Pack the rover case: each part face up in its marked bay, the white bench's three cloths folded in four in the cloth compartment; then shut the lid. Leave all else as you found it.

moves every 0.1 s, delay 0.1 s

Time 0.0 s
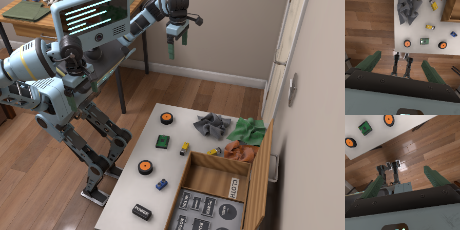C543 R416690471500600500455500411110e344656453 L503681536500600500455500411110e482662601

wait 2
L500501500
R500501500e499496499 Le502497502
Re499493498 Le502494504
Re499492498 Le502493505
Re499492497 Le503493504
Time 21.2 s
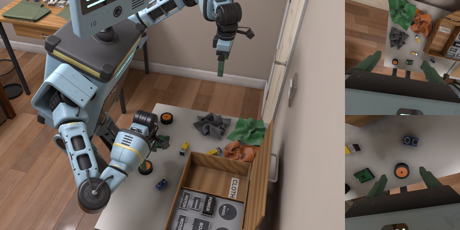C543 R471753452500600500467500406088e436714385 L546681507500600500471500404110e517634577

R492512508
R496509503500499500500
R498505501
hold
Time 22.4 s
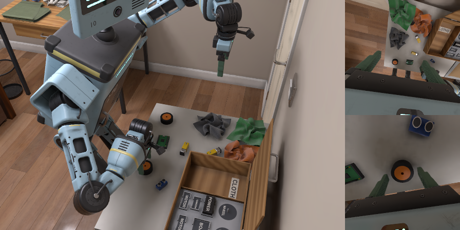C543 R467768455500600500471500404078e431720386 L546681507500600500471500404110e517634577

R500508500
hold
R500501500
hold
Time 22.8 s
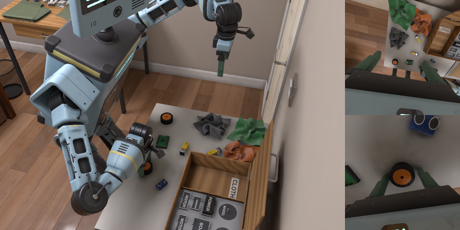C543 R467772455500600500471500404078e430721387 L546681507500600500471500404110e517634577

hold
R500500500500500500460
R500500500500500500460
R500500500500500500460
R500500500500500500460
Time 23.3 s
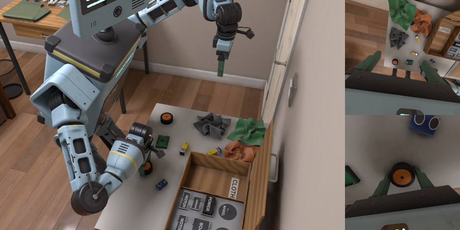C543 R467772455500600500471500404060e430721387 L546681507500600500471500404110e517634577

R500500500500500500490
R500500500500500500490
R500500500500500500490
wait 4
R501496500
R502491499
R504484497e507491496
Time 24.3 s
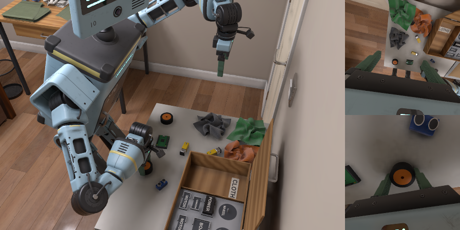C543 R467770455500600500471500404060e431720387 L546681507500600500471500404110e517634577

R506478495
R510473491
R514471487
R519471483
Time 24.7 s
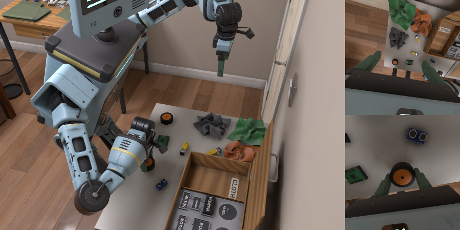C543 R472759451501600500471500404060e434714384 L546681507500600500471500404110e517634577

R523473480
R524474478
R525477476
R526482474
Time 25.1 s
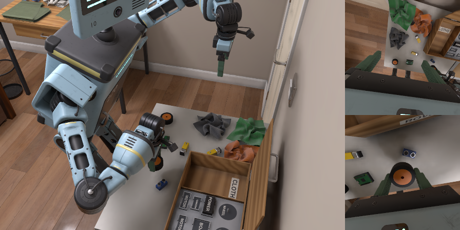C543 R480748443500600500471500404060e435708381 L546681507500600500471500404110e517634577

R526488471
R527495469
R527499467
R527501467
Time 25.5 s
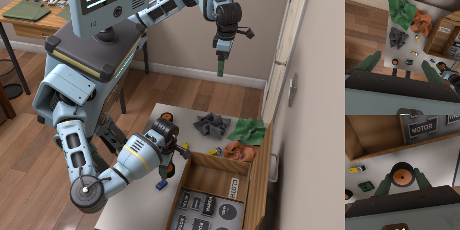C543 R493744428500600500471500404060e435703379 L546681507500600500471500404110e517634577

R528501466
R528501466e505493500
R527501467e507493501
R527501467
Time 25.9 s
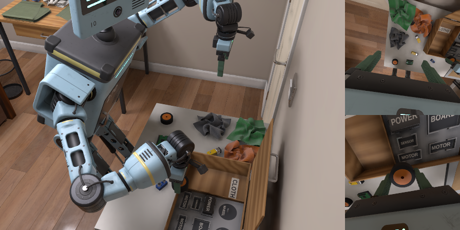C543 R506744412500600501471501404060e437700379 L546681507500600500471500404110e517634577

R527501466
R528500466
R528501467
R527501466
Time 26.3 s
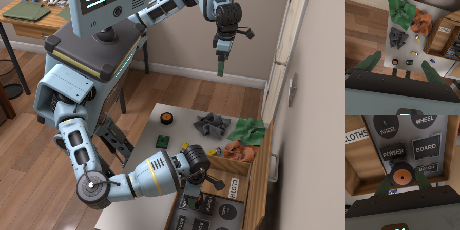C543 R518745398500600501471501404060e443699381 L546681507500600500471500404110e517634577

R527501466
R528501466
R527502468498500500500
R525503471
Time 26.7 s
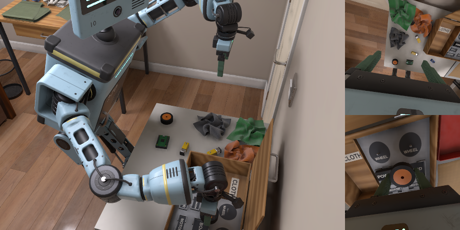C543 R529745383499600501471501404060e453697386 L546681507500600500471500404110e517634577

R522505474
R516508480
R511510487
R507508492
